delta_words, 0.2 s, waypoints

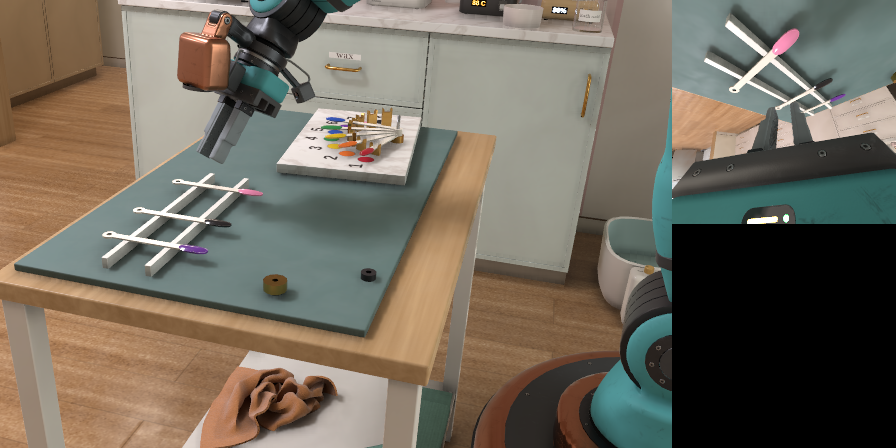R -152 325 923, -42 81 -40, 70 1 -72, 19. Camera 1138, 2 42 91, 100 -4 0

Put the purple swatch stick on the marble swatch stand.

R left 14 near 27 ccw 20
